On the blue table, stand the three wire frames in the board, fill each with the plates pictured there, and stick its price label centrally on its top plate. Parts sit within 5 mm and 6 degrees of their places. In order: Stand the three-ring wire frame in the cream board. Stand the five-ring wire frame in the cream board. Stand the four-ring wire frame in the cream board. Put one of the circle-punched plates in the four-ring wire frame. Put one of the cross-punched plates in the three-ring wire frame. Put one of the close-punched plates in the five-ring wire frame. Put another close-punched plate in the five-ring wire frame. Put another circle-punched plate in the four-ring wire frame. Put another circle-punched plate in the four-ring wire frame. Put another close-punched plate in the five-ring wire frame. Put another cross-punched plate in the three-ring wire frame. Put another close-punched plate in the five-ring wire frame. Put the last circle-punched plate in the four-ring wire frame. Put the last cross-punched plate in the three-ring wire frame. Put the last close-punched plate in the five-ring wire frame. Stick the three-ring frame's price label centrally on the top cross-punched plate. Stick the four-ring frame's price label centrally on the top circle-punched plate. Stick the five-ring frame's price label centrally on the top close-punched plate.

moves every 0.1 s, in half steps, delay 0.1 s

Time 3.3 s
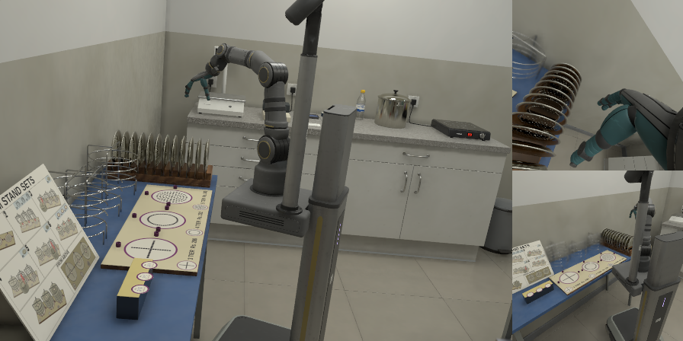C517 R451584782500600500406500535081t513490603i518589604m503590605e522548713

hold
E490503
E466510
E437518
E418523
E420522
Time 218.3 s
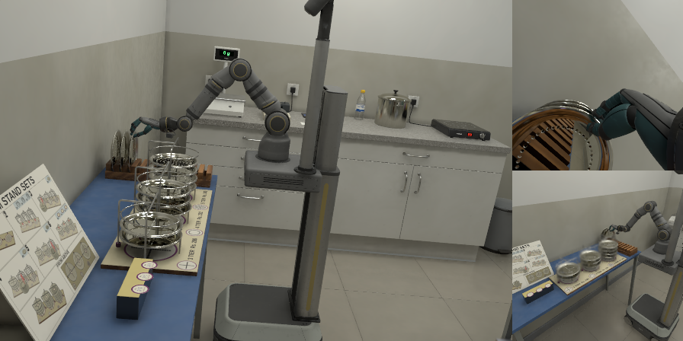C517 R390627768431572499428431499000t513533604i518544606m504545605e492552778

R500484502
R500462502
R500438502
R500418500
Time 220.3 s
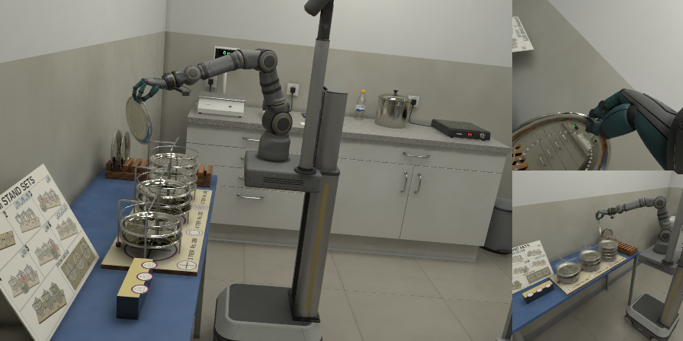C517 R407579702445580477435442452000t513531605i522540605m504546605e514540768

R593458355518450500500t503520492i494489494
R604466364522450500500
R613476377526448497500
R625488390532448496500t505520492i499490495
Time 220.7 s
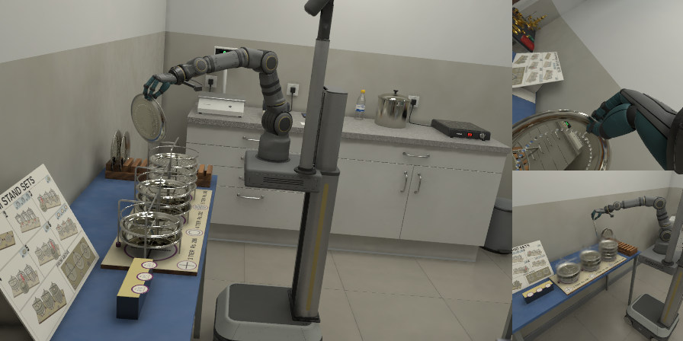C517 R422573679452583472451448430000t512532605i517542605m504544604e515541763

R634498403536446496500
R642510416540446496500
R647520427542444497500
R654534437546442499500
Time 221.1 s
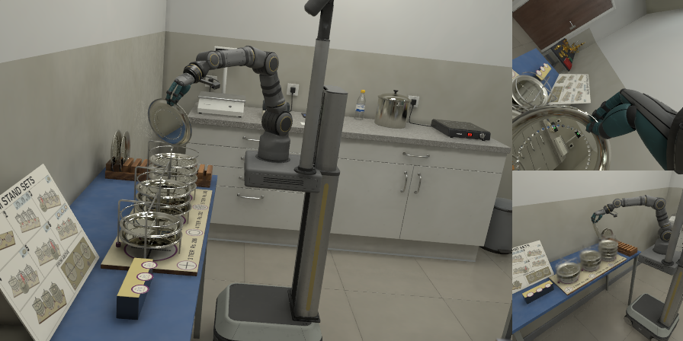C517 R444573663462589477474465410000t513532605i517543605m504544604e516542760

R659544446550438500500
R662556456553434504500
R663564464555430508500i499488495m500498499
R662574472556426514500
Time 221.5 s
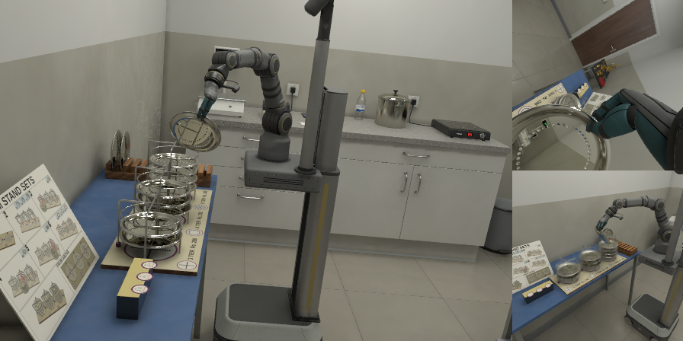C517 R470581654466594490507492401000t513532605i517543605m504544604e517543755

R659582480557422522500e520520447
R650588488555418528500e524522447
R638594495556414532500e528526445
R621600503554414534500t502519492m501500500
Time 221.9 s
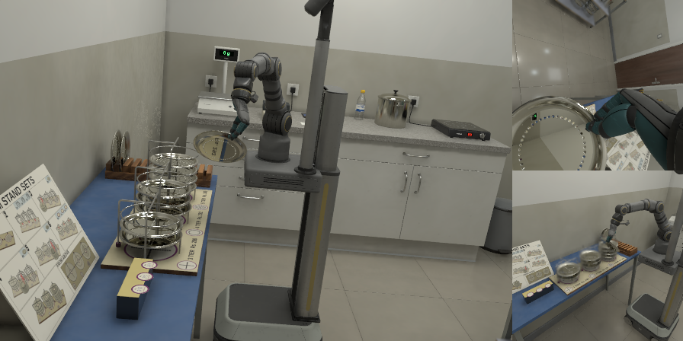C517 R495594651456590502547525415000t514533605i514544605m503543604e519546747

R600606509554416536500t501518492m500498499
R576608514553420538500
R552608516551424539500
R532602517546432537500t500518492
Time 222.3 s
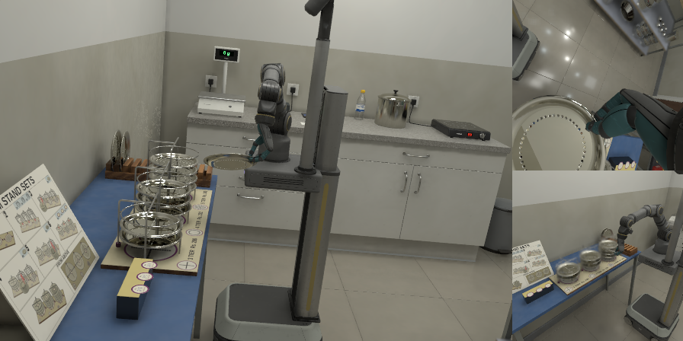C517 R510611652437578503569558456000t515533605i514545605m503542603e523551738

R512592517544440533500
R498576516538452530500
R485558512529464523500t499518492i503486494
R483536510518476516500
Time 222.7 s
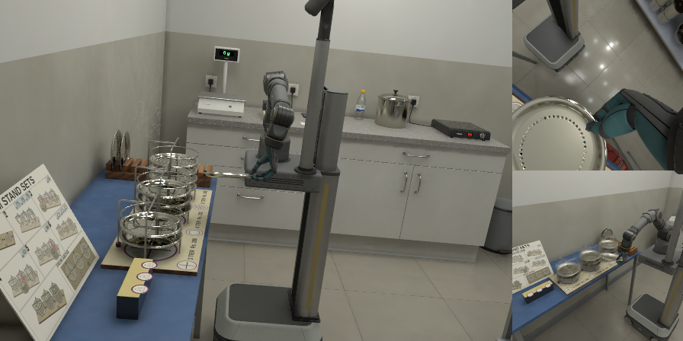C517 R512625654424564497565576495000t514533605i514545605m503542603e526557731

R485518506509488509500
Ri497489495m501496498
hold
hold
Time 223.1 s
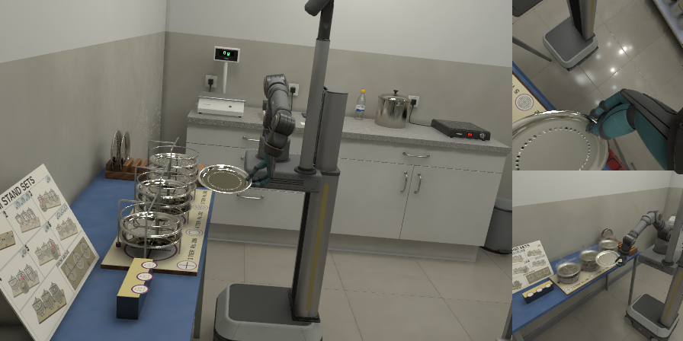C517 R510629654421561494560580504000t513531605i521541605m504545604e527560729

R498498504488502497500
R498500504475502497500
R499500506465502494500t502519492m500494497
R495500507465502492500
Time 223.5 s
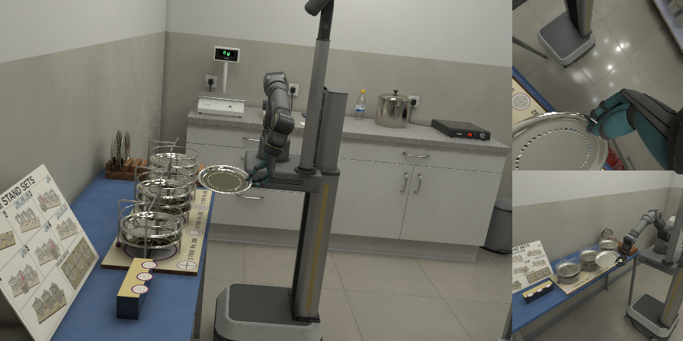C517 R510629654421561491561579498000t512532605i520541605m504545605e526558730

R476500505473502493500
R448500504
R410500502
R377498499
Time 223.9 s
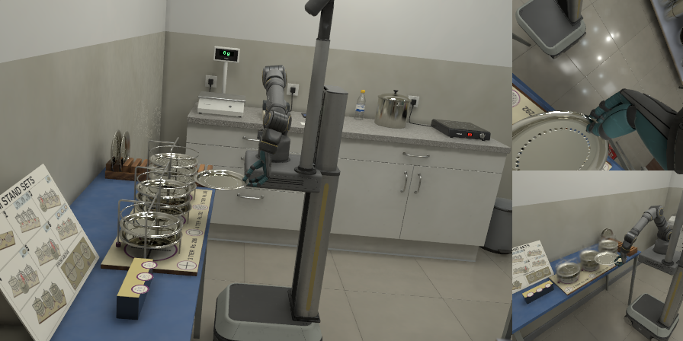C517 R506629654423562483564576487000t512532605i520541605m504545604e525552736

R357498500
R351498500
R357498502t503519492
R369498502
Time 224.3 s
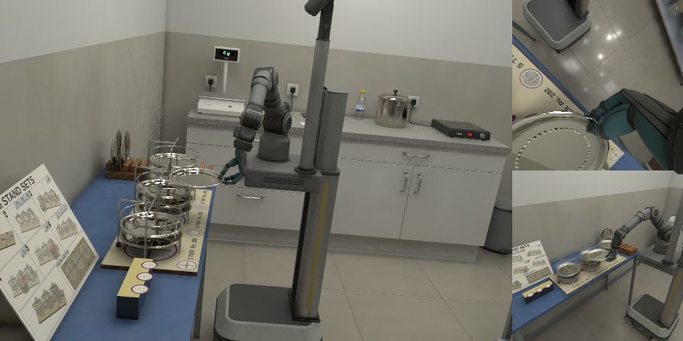C517 R484629654423562483564576487000t512532605i520541605m504545604e517555736

R392500502
R414502501
R436506501
R454512501
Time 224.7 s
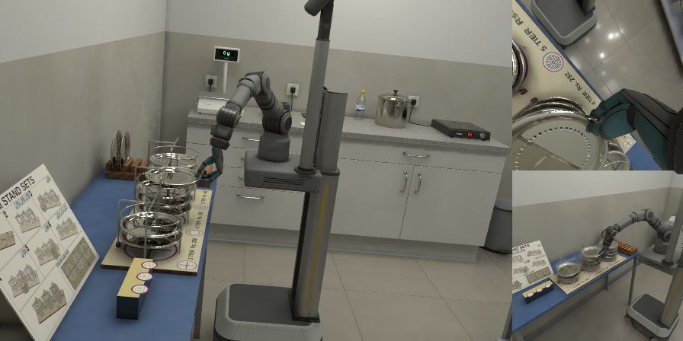C517 R467630654423562483564576487000t513532605i520541605m504545604e509560735

R470516501t504519492i496489494m500493496
R484518502t503515495i496491496m500495497
R492514503t501505498i499497499m500498499
R496510502t499500500i501501500m500501500
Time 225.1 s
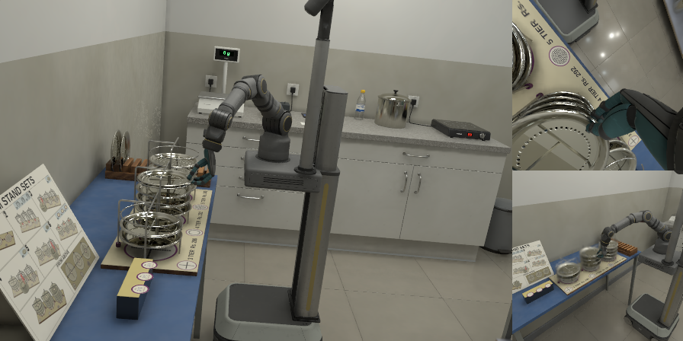C517 R462632654423562483564576487000t513531605i519542605m504545604e506563734

R498504502t500499500i502501500m500502501
Rt500499500i501502500m500503501
Rt500498499i501502499m500503500
Rt500495499i501507500m500506500
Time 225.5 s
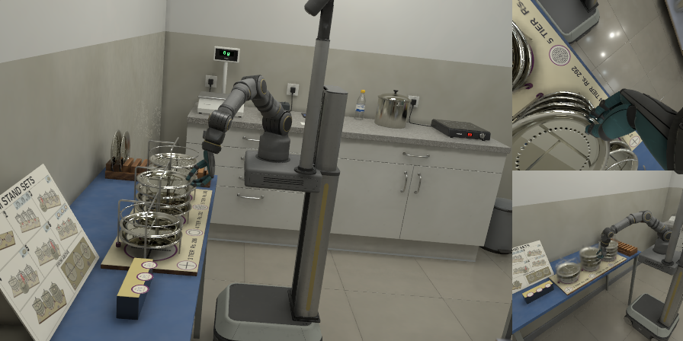C517 R461633654423562483564576486004t512529605i521544605m504547605e506563734

Ri500508500
Rt500497500i499507501
R506494501t500500501i497504501
R516488502t500501500
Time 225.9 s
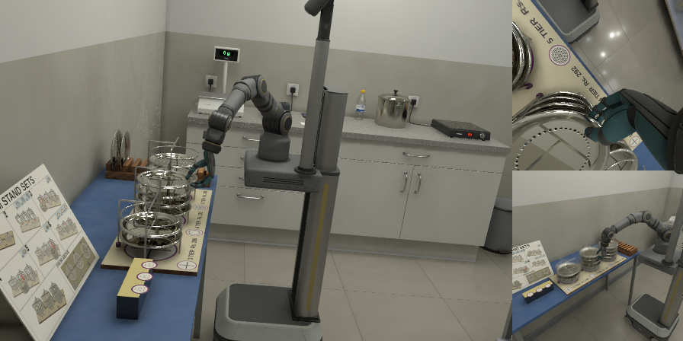C517 R461633654423562483564576486015t512525604i520552605m504552605e506563734

R536480502
R561472503
R567462509496506498500m500501501
R556450518490516499500
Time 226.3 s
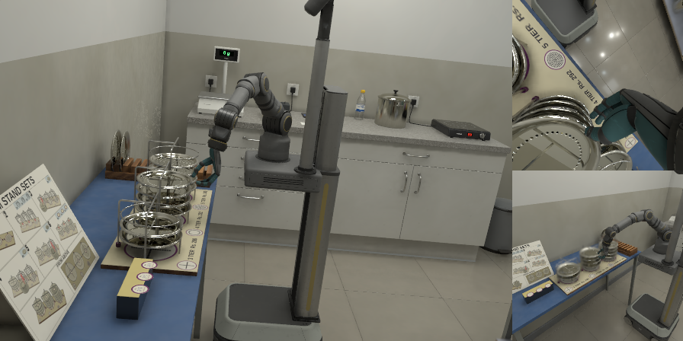C517 R468630654423561482564576486014t512526604i518553606m504552605e508561735

R525442529481530496500
R494438539473544495500
R463438548465554494500
R438440557461564494500
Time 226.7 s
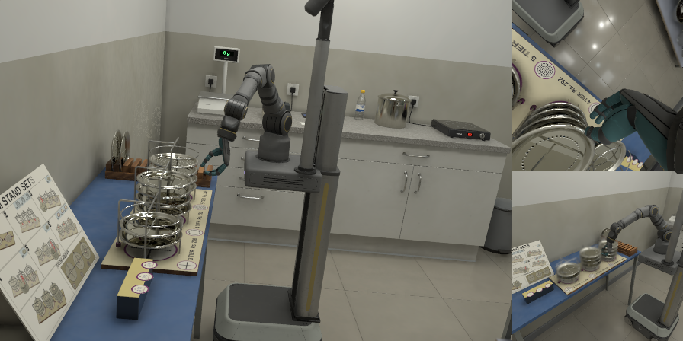C517 R472622658422561489561572468015t512526604i518553606m504553606e513553740

R417442566455572493500
R400446575451576491500
R387454585447580490500
R376460594443582490500
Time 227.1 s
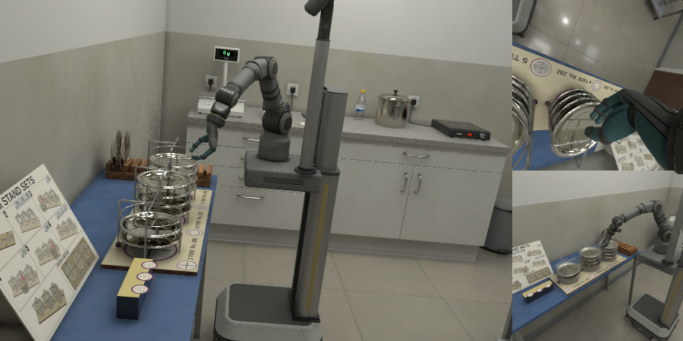C517 R459613669423564504544557431015t512526604i518553606m504553606e515546750

R369466603441584490500
R365472611439584491500
R365478622437582491500
R365486630435582493500
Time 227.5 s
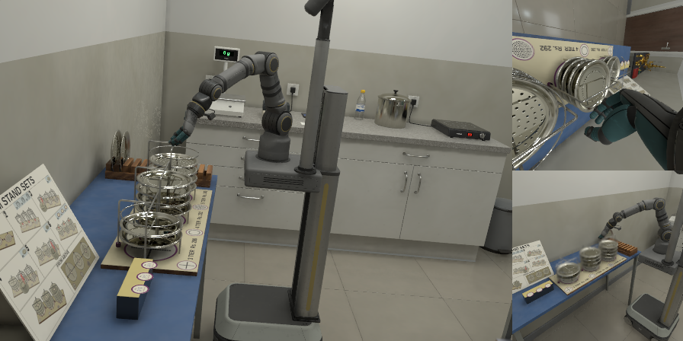C517 R439608685432571516507528404015t512526604i518553606m504553606e516542758

R368494637433580495500
R373502643434580499500
R380508648436578503500
R388514651436576505500
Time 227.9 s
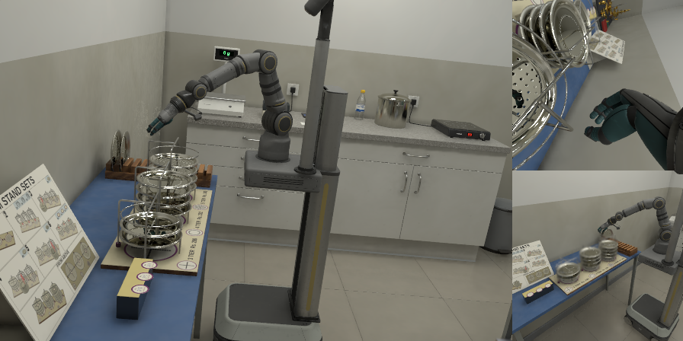C517 R418607707442580516464492407015t512526604i518553606m504553606e514541764

R396518652439572509500
R406522653439568511500e459512531
R416528652441564515500e453516533
R426532649445560516500
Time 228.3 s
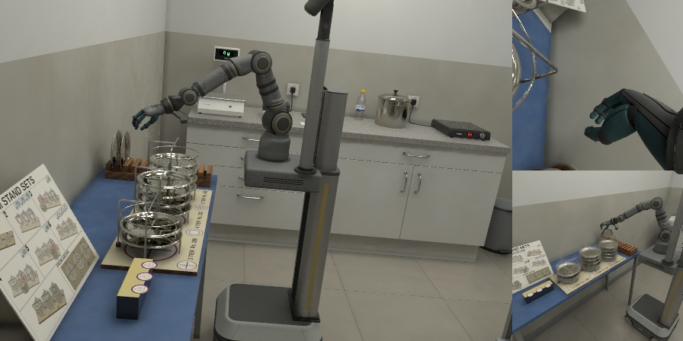C517 R402610730444582511433462437015t512526604i518553606m504553606e509542767

R437534642448554520500
R446534633452548519500
R457534621454540521500
R465534606460534521500
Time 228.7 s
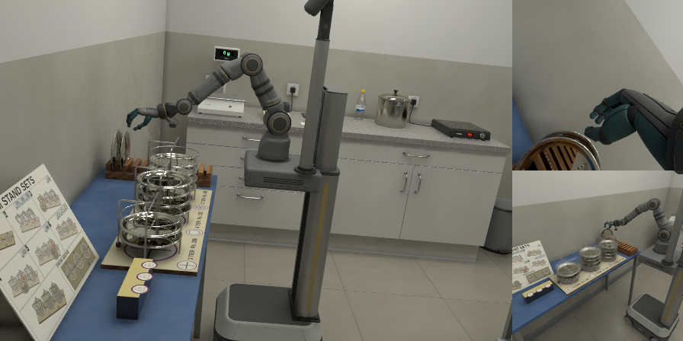C517 R391616753438579505423442473015t512526604i518553606m504553606e501546772

R475532587466526518500
R483530566475520513500
R489522545483512508500
hold
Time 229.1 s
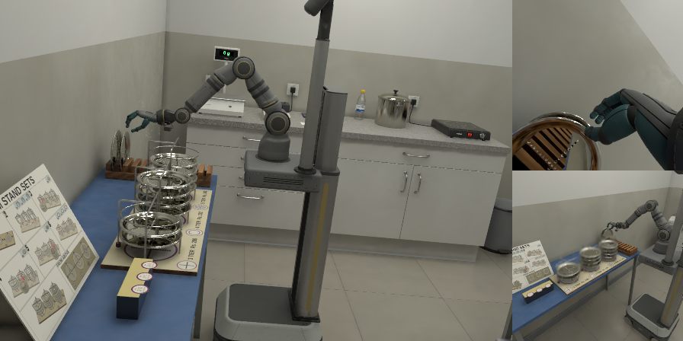C517 R387621766432573500427432496015t512526604i518553606m504553606e495550777

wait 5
R500500500
hold
hold
R488514501
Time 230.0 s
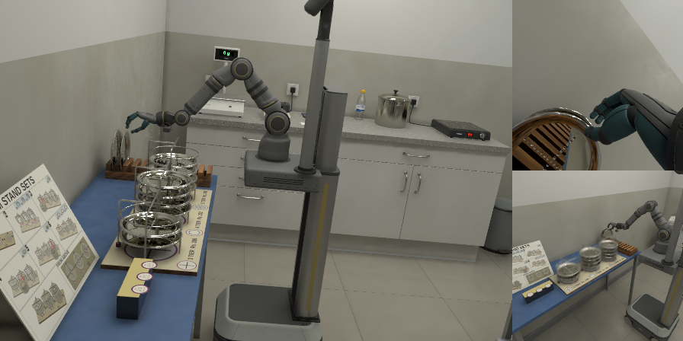C517 R386622768431572499428431499015t512526604i518553606m504553606e493551777

R478524502
R470532501
R472528501t500502501i499496500m500496500
R482520502t500504501i499494500m500494500
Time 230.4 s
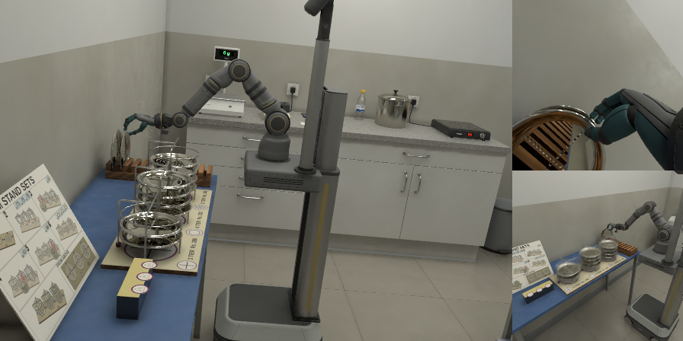C517 R384625768431572499428431499015t512526604i518553606m504553606e490554777

R490510501t500505500i500493500m500494500
Rt500507499i500493499m500494499
Rt500507499i500494499m500494499
Rt500504500i500497500m500495500
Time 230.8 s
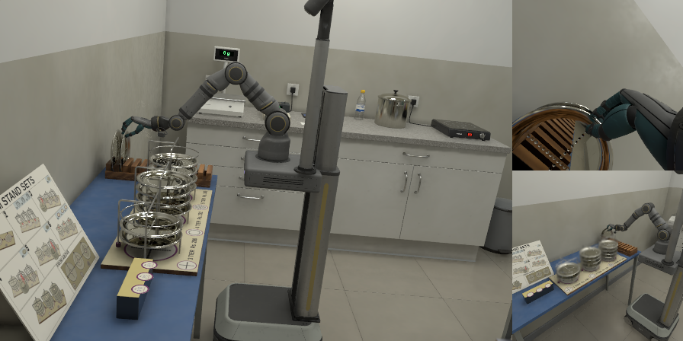C517 R381627768431572499428431499003t512531605i518546606m504547606e488556777

Rt501506498i500495498m500499499
Rt502513494i499490495m500497497
Rt502518492i499488494m500495496
hold
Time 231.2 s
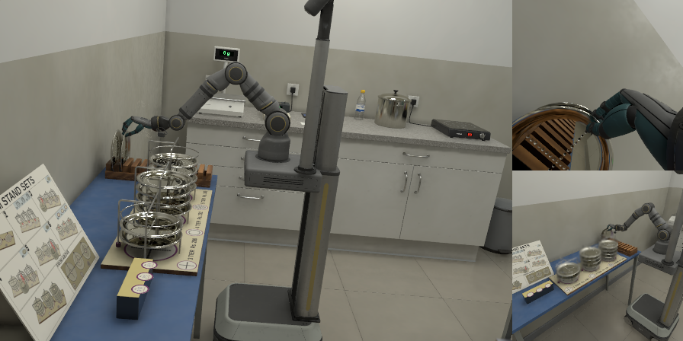C517 R381627768431572499428431499000t513532605i518544605m504545605e488556777

hold
R500488502
R500474502
R500448502
R500428502
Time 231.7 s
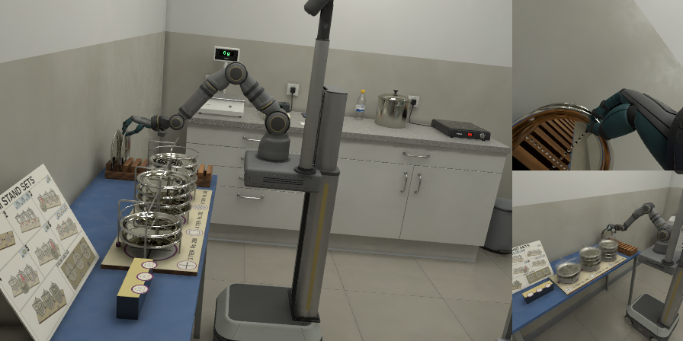C517 R381626768431572499428431499000t513532604i519544605m504545604e488556777

R500412500
R502406496
R510410477500498496500
R519416454501494492500
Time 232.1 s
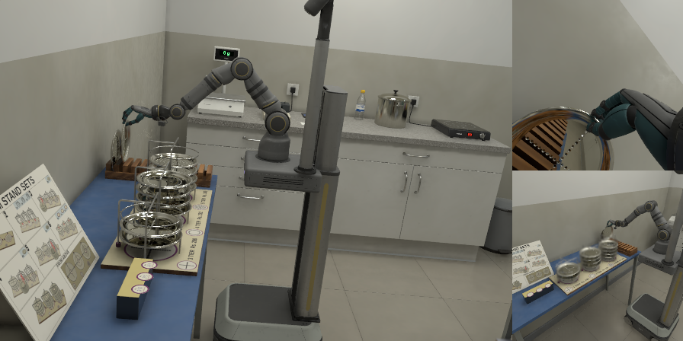C517 R381614768431572499428431499000t513532604i519544605m503545604e494550777

R528422422503488488500
R531426398505482487500
R533428378507476487500
R533430364507470489500
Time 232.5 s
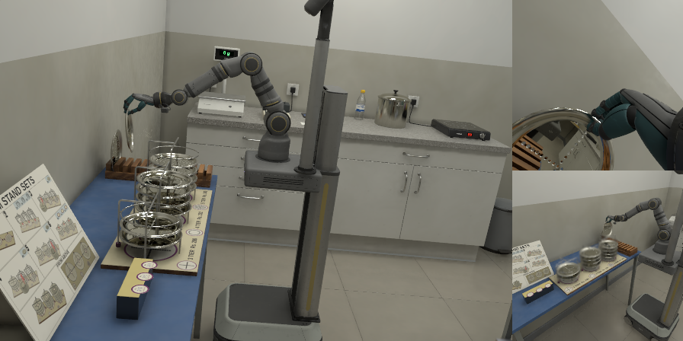C517 R385601758435576497424435494000t513533604i519543605m503545605e503545775

R538432351507464491500
R545432344507460493500
R552434335510458495500
R560436332512456497500
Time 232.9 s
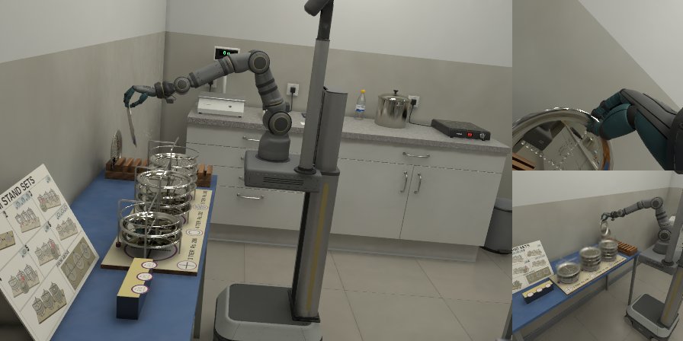C517 R391591735440580489423440478000t513533604i519543605m503545605e508542771

R570440329512454497500
R578442332512452499500
R586444336514452498500
R595448343516452498500
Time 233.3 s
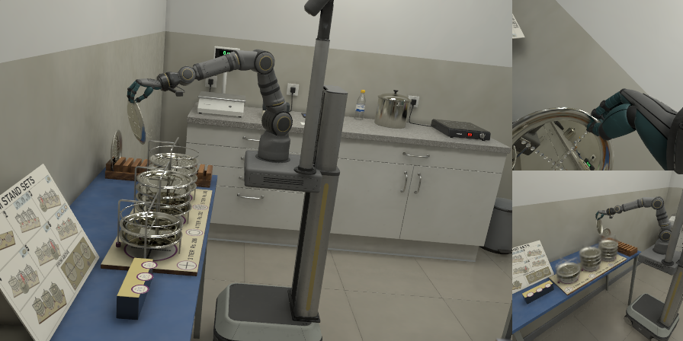C517 R401581707446582480431443456000t513533604i519543605m503545605e512541766

R604456348518450498500
R613464357520450500500
R622472370524450499500
R632482381528450499500t503517493i497488495
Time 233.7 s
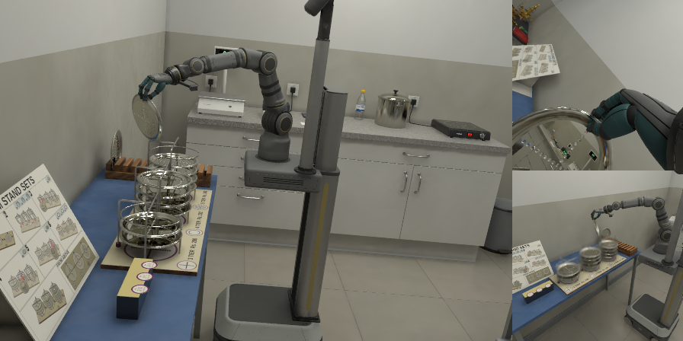C517 R418574682453584475445449434000t513533604i519543605m503545605e514542761

R641494396532448496500
R649506409536446496500
R654518423540444496500
R660530432544442497500i501488495m500498500
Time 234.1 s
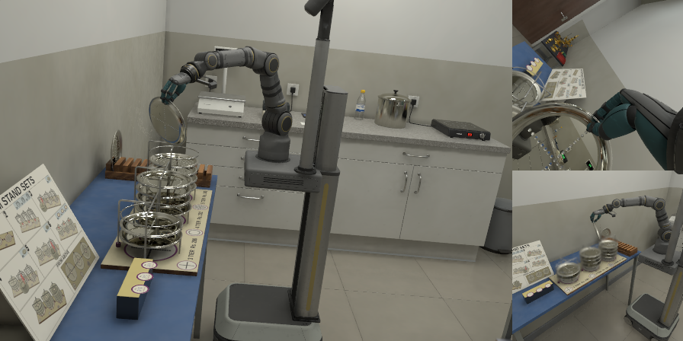C517 R440573663460589477467463413000t513532604i515544605m504543604e516542758

R665544442548440499500
R667556449551436502500
R669568459553432508500
R667578467554428512500t501518493i502488495
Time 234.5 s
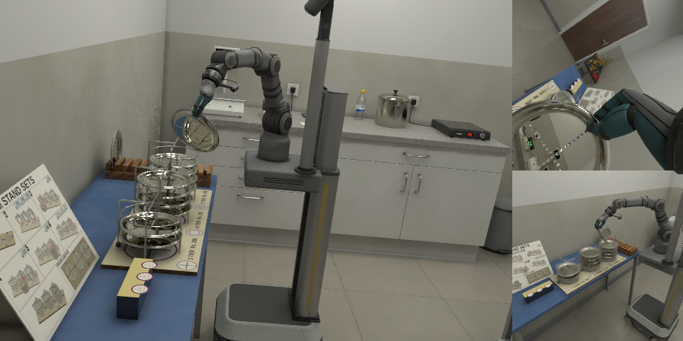C517 R466579653466594489498487401000t513532604i514544605m503543605e518543753

R663590478555424520500
R655598485557420524500
R644608494556418530500
R629616500556416532500e531534438
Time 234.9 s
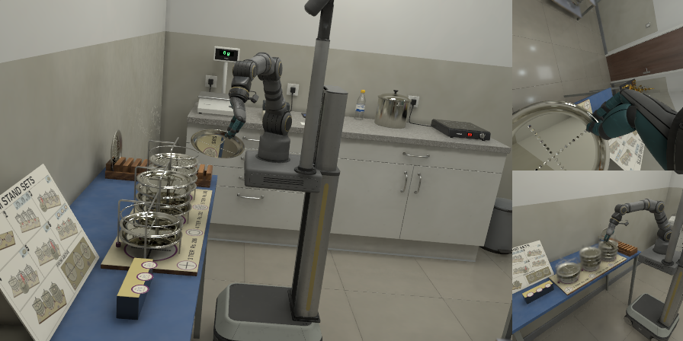C517 R493593649459591502537519409000t513532604i516544605m503544605e520546746

R610624508554418534500
R588626514554420536500
R567624521552424536500
R549620523550428537500
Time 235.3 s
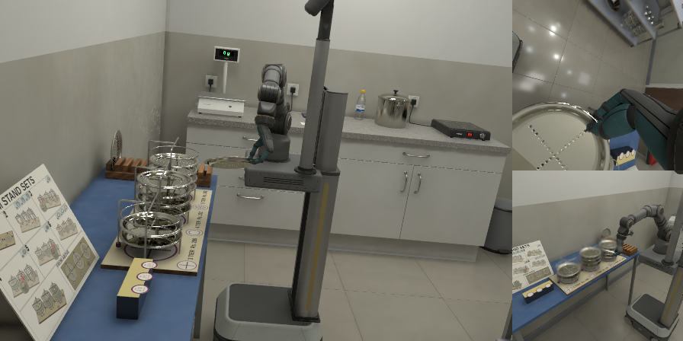C517 R511612649441580505565552444000t513532604i516544605m503544605e525552737

R533608525544436533500
R521594522540444530500t500518492
R510572519531456525500
R504552516524468517500
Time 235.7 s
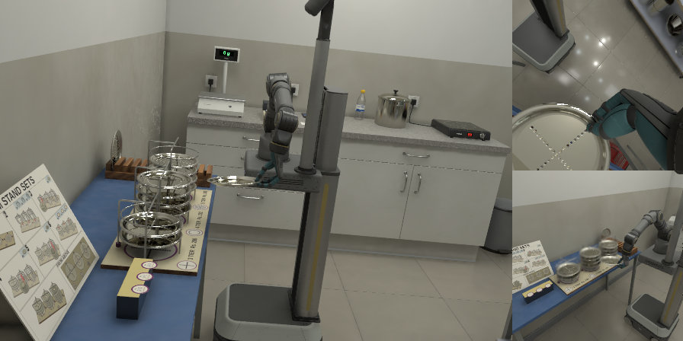C517 R518630652425566499566574486000t513532604i516544605m503544605e529559729

R501530510513480511500
hold
hold
hold
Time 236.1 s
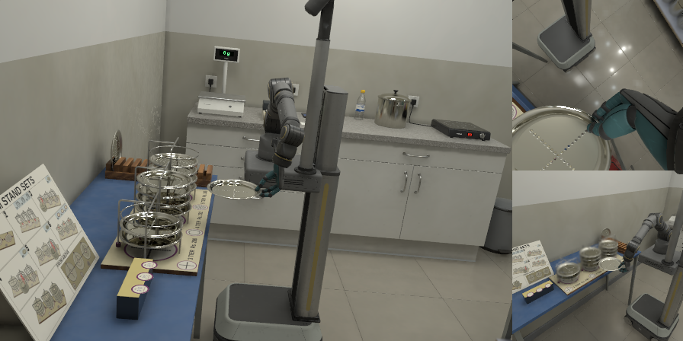C517 R518637654421560494560580504000t512532604i516544605m503544605e531562726

hold
hold
hold
R498498504
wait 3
